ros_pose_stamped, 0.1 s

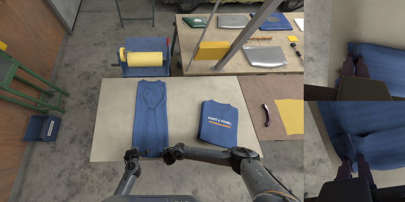R 171 -100 18, 5 -1 -100, 100 2 5, 17. L 169 113 17, 1 0 -100, 100 3 1, 9. Base. Head 0 69. Camera 216 0 980, 36 0 -93, 0 -100 0
right_pose: {position: {x: 0.1711, y: -0.1001, z: 0.0178}, orientation: {x: 0.701, y: 0.713, z: 0.015, w: 0.020}}
right_gripper: {position: 0.0172}
left_pose: {position: {x: 0.1691, y: 0.1134, z: 0.0172}, orientation: {x: 0.697, y: 0.717, z: 0.000, w: 0.003}}
left_gripper: {position: 0.0087}
base: {forward: 0.0000, left: 0.0000, turn_left: 0.000}
head: {pan: 0.000, tilt: 1.201}

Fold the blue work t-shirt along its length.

right_pose: {position: {x: 0.1734, y: -0.1006, z: 0.0157}, orientation: {x: 0.701, y: 0.712, z: 0.016, w: 0.021}}
right_gripper: {position: 0.0150}
left_pose: {position: {x: 0.1690, y: 0.1133, z: 0.0152}, orientation: {x: 0.698, y: 0.716, z: 0.001, w: 0.004}}
left_gripper: {position: 0.0065}
base: {forward: 0.0000, left: 0.0002, turn_left: 0.000}
